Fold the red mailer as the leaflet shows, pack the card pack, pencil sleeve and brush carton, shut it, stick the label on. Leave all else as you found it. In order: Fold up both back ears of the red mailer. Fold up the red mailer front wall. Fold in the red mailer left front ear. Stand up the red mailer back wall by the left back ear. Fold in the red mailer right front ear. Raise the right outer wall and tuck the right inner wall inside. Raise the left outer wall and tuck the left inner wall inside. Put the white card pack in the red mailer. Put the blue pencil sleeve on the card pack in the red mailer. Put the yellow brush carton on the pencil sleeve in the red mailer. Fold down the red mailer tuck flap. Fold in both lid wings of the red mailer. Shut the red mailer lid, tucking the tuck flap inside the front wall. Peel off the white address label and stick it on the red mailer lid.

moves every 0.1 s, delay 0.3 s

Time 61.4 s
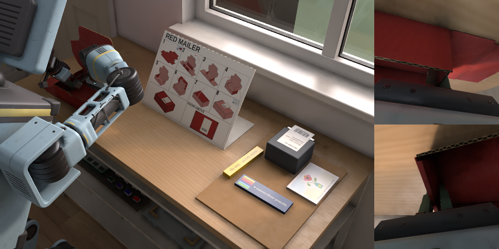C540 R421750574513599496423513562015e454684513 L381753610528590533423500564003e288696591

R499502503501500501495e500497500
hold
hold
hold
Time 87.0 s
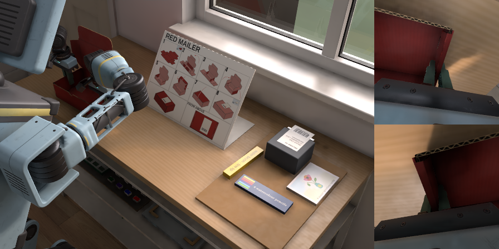C540 R420755576504600503422501563010e459687510 L380747610503600505423499564009e302690592

L500524498
hold
hold
L501502502500500500500
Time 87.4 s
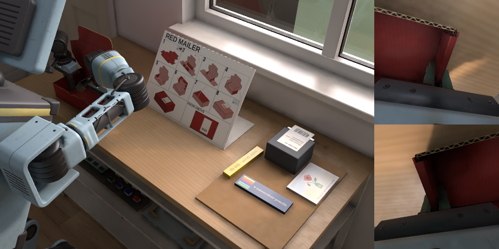C540 R420755575504600503422501563010e459687510 L380753610503600505423500564009e302692592

hold
hold
hold
L501502501500500500510
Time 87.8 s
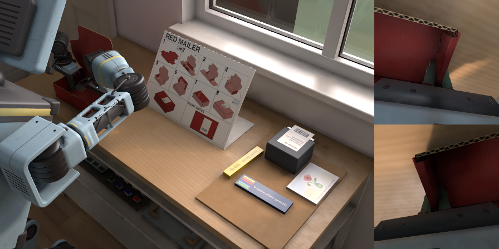C540 R420755575503600503422501563009e459687510 L380753610503600505423500564009e302693592

L501502501500500500504
hold
hold
hold
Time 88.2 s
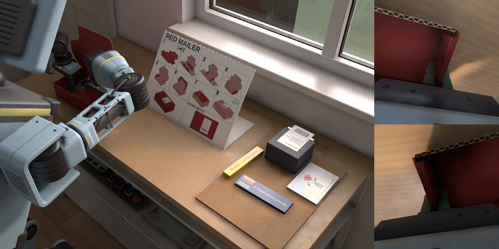C540 R420755575503600503422501563009e459687510 L380753610504600504423500564017e302693592

L500497501504500499500
L500492500509500494500
L501491501511500490500
L501493501511500490500
L501496502510500491500
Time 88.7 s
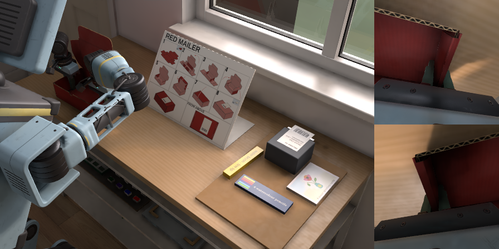C540 R420755575503600503422501563009e459687510 L380753610504600507423499564013e302693592

L501496503510501492500
L502497503511501492500
L501500502510500492500
L501502502509500492500e486503497
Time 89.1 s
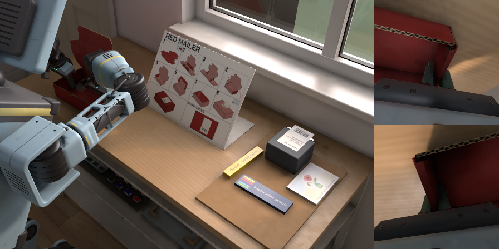C540 R420755575503600503422501563010e459687510 L380750610518596522423500564013e293692592

L501502502509500492500
L501501502507500495500
hold
hold
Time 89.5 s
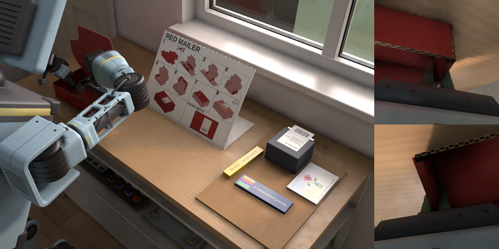C540 R420755575503600503422501563009e459687510 L381749611530588536423500564013e287694590

L501502501500500500497
hold
hold
hold
hold
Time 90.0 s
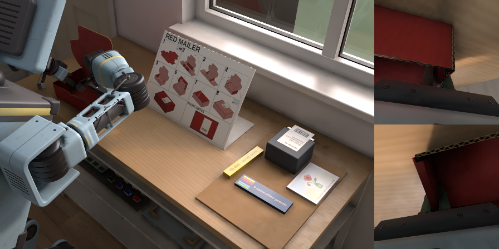C540 R420755575503600503422501563009e459686510 L381749611534584542423499564013e285695590

hold
L501502501499500500497
hold
hold
L501504500
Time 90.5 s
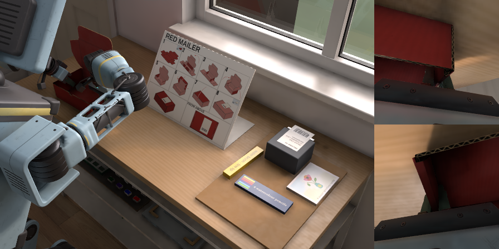C540 R420755575503600503422501563009e459686510 L381749611534584542423500564011e285695590

L501507500500500501497
L501510500
L502512500
L502515500
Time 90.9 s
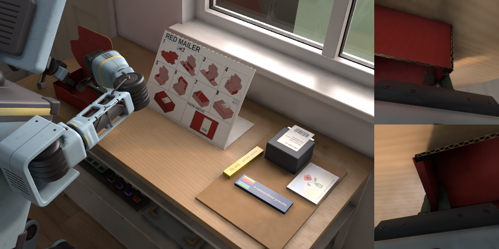C540 R420755575503600503422501563009e459686510 L381749611535584542423500564010e285695590

L501518500
L501521500
L501523500
L501523499
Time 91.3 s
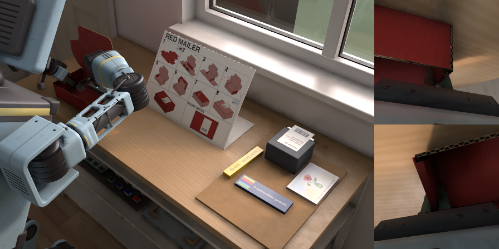C540 R420755575503600503422501563009e459687510 L381749611535584542423500564009e285695590

L501523499
hold
hold
hold
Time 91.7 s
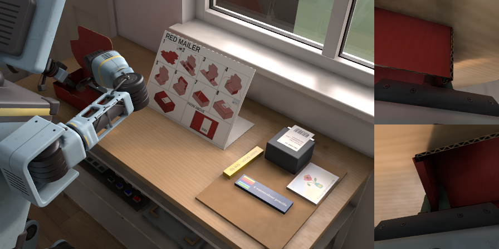C540 R420755575503600503422501563009e459687510 L381750611535583543423500563009e285696590

hold
hold
hold
hold
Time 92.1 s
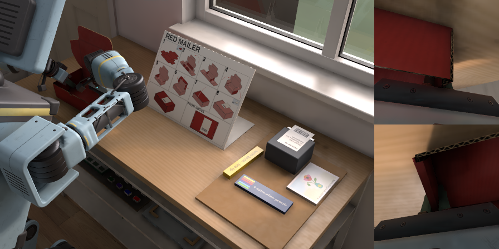C540 R420755575503600503422501563009e459687510 L381751611535583543423500563009e285696590

hold
L501522499
hold
L501523500499501501500
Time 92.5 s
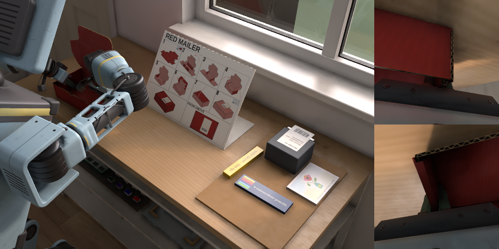C540 R420755575503600503422501563009e459687510 L381751611535584543423500563009e285696590

L501524500
hold
hold
hold
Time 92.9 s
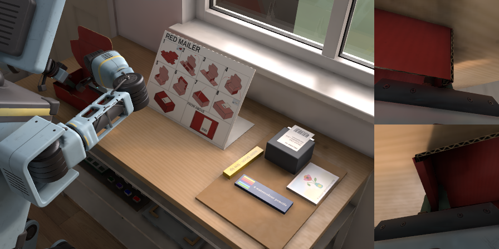C540 R420755575503600503422501563009e459687510 L381751611535584542423500563009e285696590

hold
hold
hold
hold
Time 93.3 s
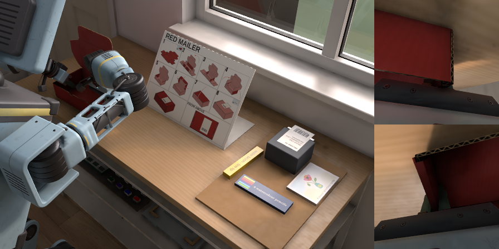C540 R420755575503600503422501563009e459687510 L381751611534584542423500564009e285697590

R500515498498500498531
R500519497
R496525498
R491533499
R488540499
R501503504499500500500 L501504504499500500500 B500500500
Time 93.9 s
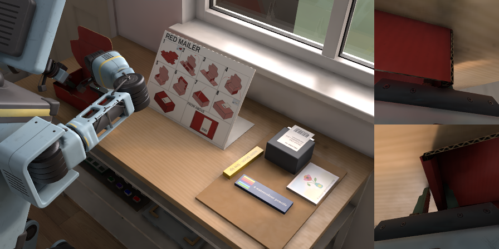C540 R422755574506600502423503563037e459686509 L381751611534584542423500564009e285697590

hold
R500504505500500499497
hold
hold
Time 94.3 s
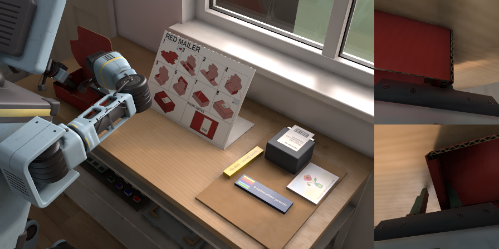C540 R423754574505600503423502563040e461687508 L381752612534585541423500564009e285697590

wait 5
L500500500500500500500
hold
hold
hold
L501500501500500500528
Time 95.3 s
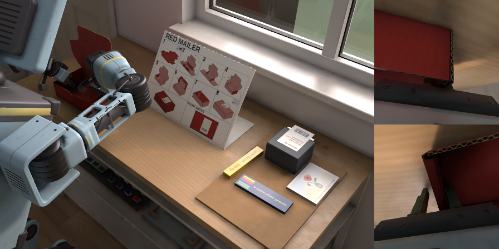C540 R422755575505600504423502563037e460687509 L381752612534585541423500564009e285696590

hold
hold
L500502500
R500503499 L500502500500500500494
R499495500499500500500 L500497500498500502500
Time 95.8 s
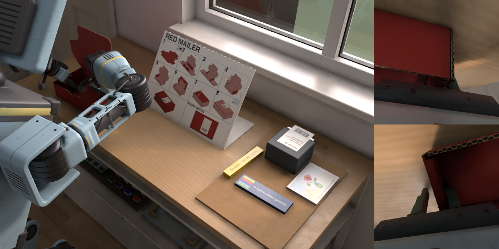C540 R422755575505600504423502563037e460687509 L381751612534585541423500564037e285696590

R497482500 L499489499495499505487
R494463502500500501500 L499476497489499510500
R493448501500500502500 L498466495484499514500
R501445494500499501500e505471493 L497461493481500516500
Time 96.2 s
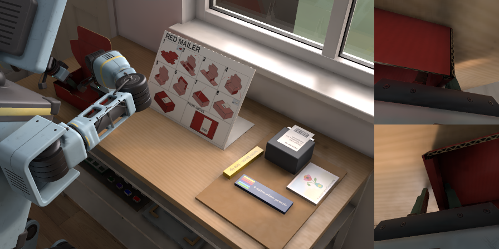C540 R422752575505600503423502563037e460685509 L381749612531587538423500564024e286695590

R512449483501498500500e514470483 L495460491480500516500
R527462475501498499500e526479473 L487463482484500512500e512477500
R540475473502498499503e532488467 L477470471491500507500
R550488476502498499500e534496463 L470476466496500503500
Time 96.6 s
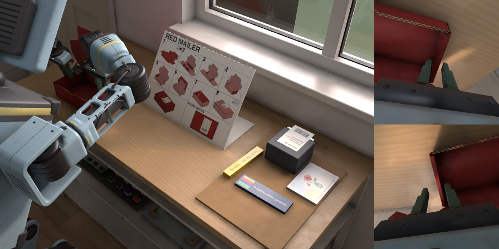C540 R422732574504600504422501563037e460677508 L379736610513598517423499563024e294688592

R555497480502498499500e531502464 L469481465
R555507487501498499500e524506471 L475486473
R553515494501497498500e518509477 L483492482
R543516499 L491496490
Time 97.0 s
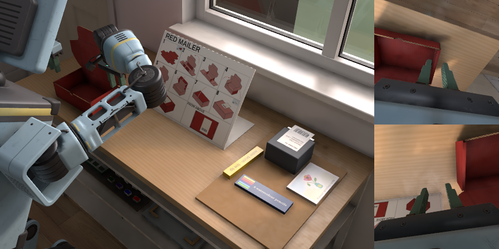C540 R440723563505600507420500560040e473671494 L369723598504600505423500564024e292680591

R529513501501499499500
R514506502
R505503500
hold
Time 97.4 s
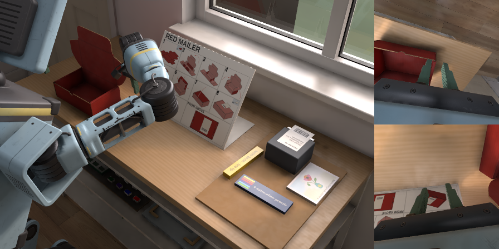C540 R460728561507599509418500558040e482674484 L363720591503600505423500564024e285679589

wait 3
R499500500
R498499499 L499499498
hold
R499499499
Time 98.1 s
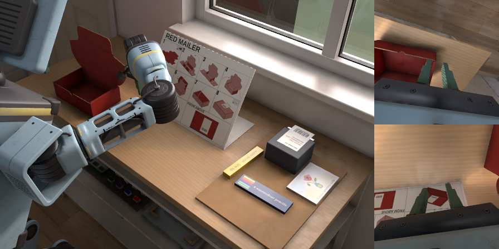C540 R462729561507599510418500558040e483676482 L363720591503600505423500564024e285678589

hold
hold
hold
B500499500
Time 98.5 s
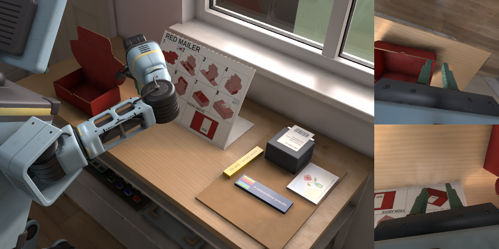C540 R461729561507599510418500558040e483675482 L363719590503600505423500564024e285678589

B501496499
B501493498
B502489497
B503485496
B503482495
B503479495
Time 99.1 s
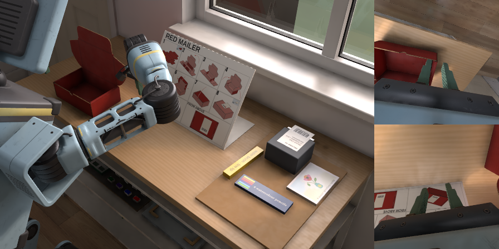C540 R463729560507599510418500558040e484675481 L364720590504600505423500564024e286678589

B504476494
B505473493
B505470492
B506468492
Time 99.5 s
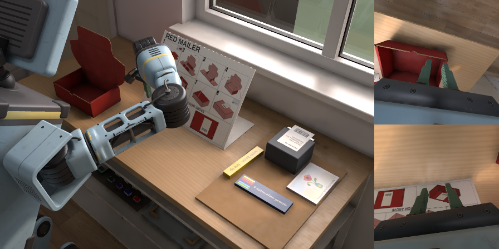C540 R471729555507599510419500559040e491675477 L373720587504600505424500565024e295678586

B506467491
B506465491
B506463490
B506462490
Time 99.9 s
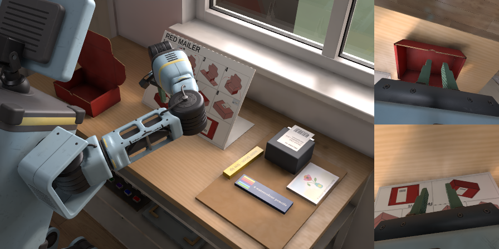C540 R485729548508599510421500561040e503675468 L388720581504600505425500567024e310678583

B506462490
B507461490
B507460489
B507460489
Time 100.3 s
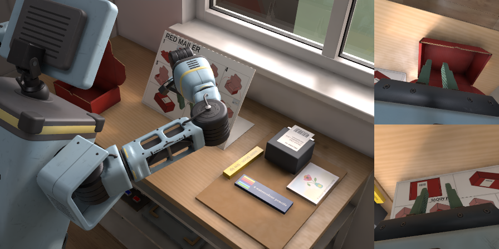C540 R503729537508599509422500563040e518675458 L406719573504600504427500569024e328678577

B507461490
B506462490
B506463490
B506465491
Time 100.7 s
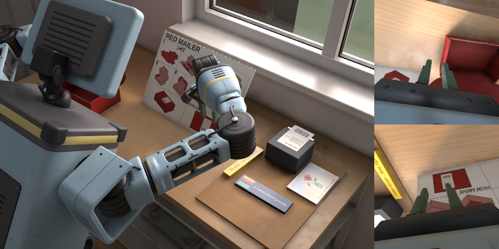C540 R521729525508599509424500565040e534675445 L426720565504600504430500571024e348678571

B506466492
B505468492
B505471492
B505474493
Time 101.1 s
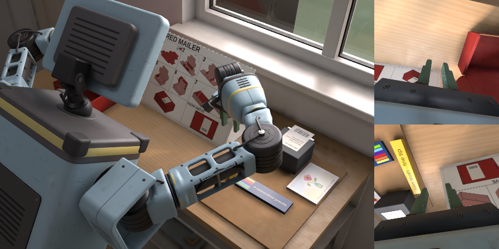C540 R540729513508599509426500568040e552675431 L446719555504600504432500573024e370678563

B504476493
B504479494
B503482495
B502485497
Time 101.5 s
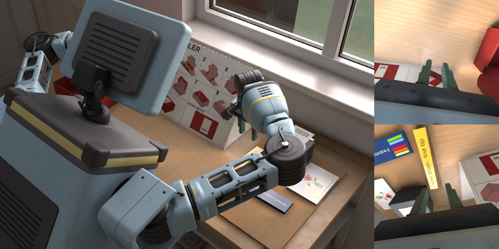C540 R552729504509599509428500569040e562675422 L459719548504600504433500575024e383678558

B502489497
B502493498
B501496499
hold
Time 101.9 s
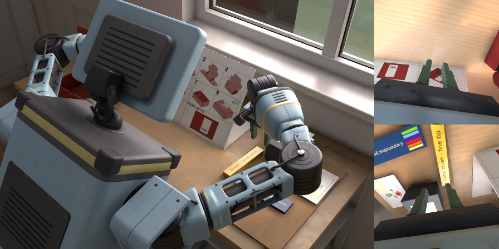C540 R559729498509599509429500570040e567675417 L467720544504600504434500576024e389678555

hold
hold
hold
hold
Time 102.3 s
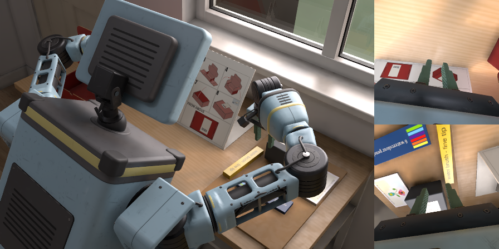C540 R561729497509599509429500571040e569675416 L469720543504600504435500576024e392678555

R511499496
R523499492501499499500
R537499488502498499500
R546498485502498499500
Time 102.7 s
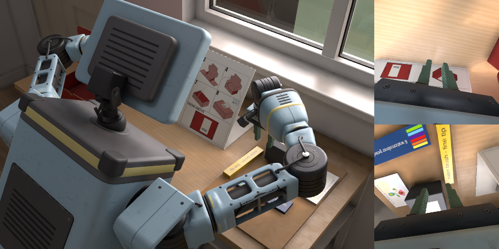C540 R561729497509599509429500570040e569675416 L469720543504600504435500576024e391678555

R551497483502498498500e506502480
R551497483502498498500e504499483
R551498484502498498500
R551500485502498498500
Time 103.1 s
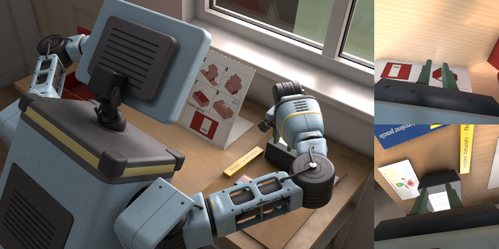C540 R578728491510599511427500569040e571677409 L469719543504600504435500576024e392678555

R550505492502498498500
R546514501502498498500
R537523514
R529528522500500499500
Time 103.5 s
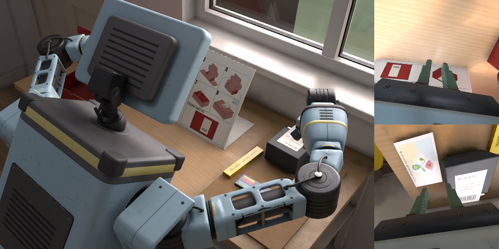C540 R601728485512598515425499566040e573678403 L469719543504600504435500576024e391678555

R518524520
R510516514
R504507507
R501502503
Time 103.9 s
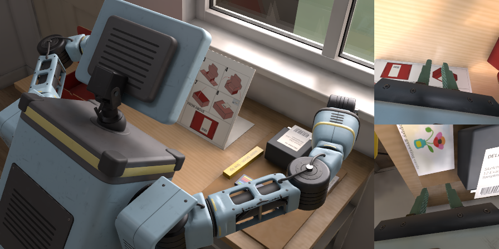C540 R616738491513598515424500565040e571684413 L469720543504600504435500576024e392678555

hold
hold
R500504499
R501508497500501500500
R501512494
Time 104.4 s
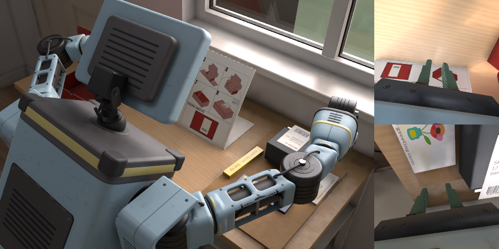C540 R617740493513598516424500565040e568686420 L469719543504600504435500576024e392678555

R501515493500501500500e503502491
R501517494500501500500e503505494
R501517495500501500500e502507495
R500516497500501500500
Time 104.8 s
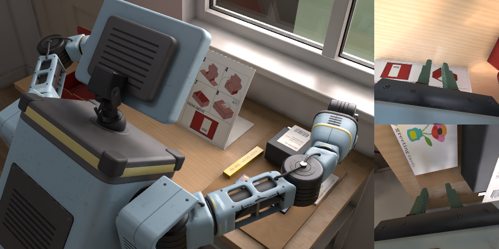C540 R618743492514598515425500566040e569688418 L469720543504600504435500576024e392678555

R499512498
R496508496
R493502493
R491500489
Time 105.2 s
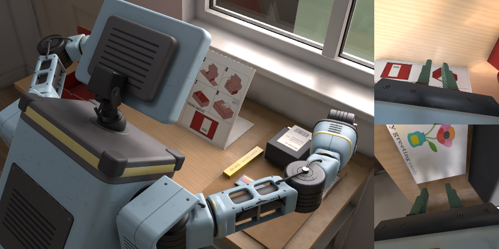C540 R618750490514598515426500567040e570690416 L469719543504600504435500576024e391678555

R490500488
R489501487
R489500488
R490500489
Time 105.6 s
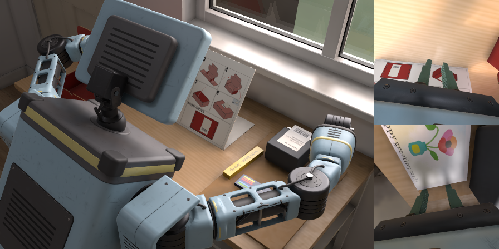C540 R615752487514598516426500567040e572691411 L469720543504600504435500576024e391678555

R492499492
R495490496
R496479496500500500505e501487494
R484474485499500501500
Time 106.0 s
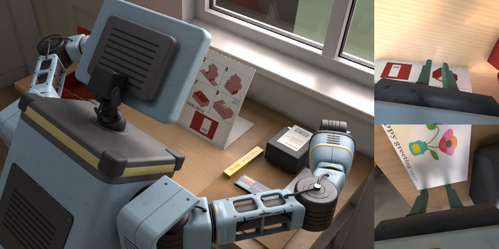C540 R611752482514598516426500567040e574690403 L469720543504600504435500576024e391678555

R471476471497500503525
R462487466492500508500
R461498470489500511526
R470503480490500509500e500496495
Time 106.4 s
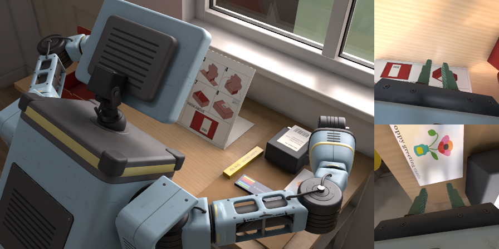C540 R607745478514598515426500567045e574686397 L469720543504600504435500576024e391678555

R482504488494500506524
R492503494497500503500
R498503498499500502511
R500503500
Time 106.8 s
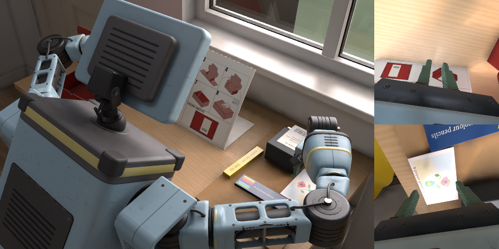C540 R592742466503600503426500567085e575684389 L469720543504600504435500576024e391678555

R500502500500500500500
hold
hold
hold
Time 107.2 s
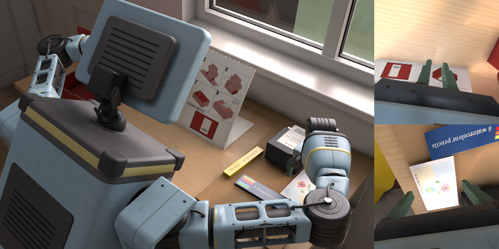C540 R590743464499600500426499567110e575684389 L469719543504600504435500576024e391678555

R503505503
R506510506
R508517508
R508520507
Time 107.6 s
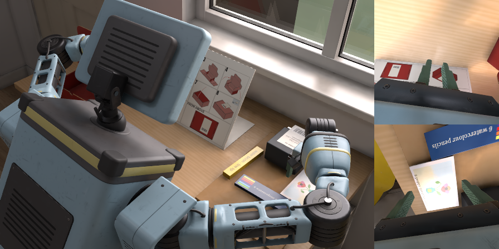C540 R590743464500600500426500567110e575684389 L469719543504600504435500576024e391678555

R504518504
R502512502
R500506501
R500502500
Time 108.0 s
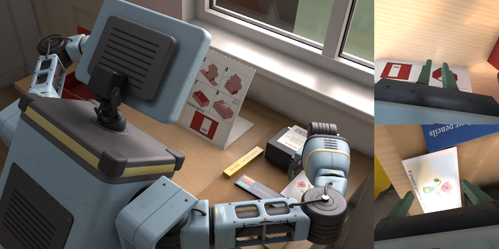C540 R593751467500600500426500567110e575687393 L469720543504600504435500576024e392678555

hold
R500499500500500500497
hold
R500500500500500500497
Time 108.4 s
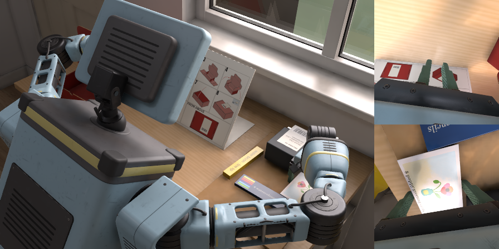C540 R594753468500600500426500567110e575688393 L469719543504600504435500576024e392678555

hold
R500500500500500500497
hold
R500498500
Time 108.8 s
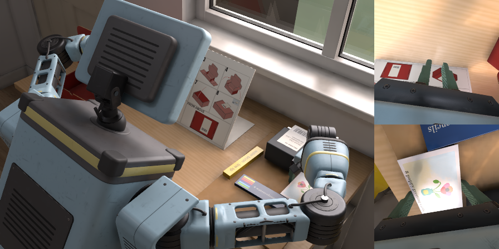C540 R593753468500600500426500567104e575688393 L469719543504600504435500576024e392678555

R500489500
R500477500
R499463500e499482498
R499456500
R499463500
R500477500
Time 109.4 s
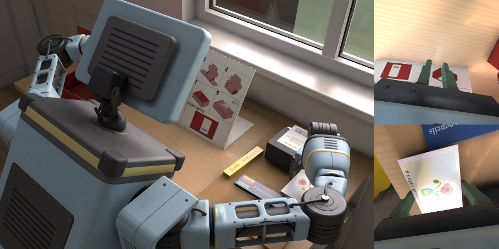C540 R594748468500600500426500567104e575687393 L469720543504600504435500576024e392678555

R500489500
R500496500
hold
hold
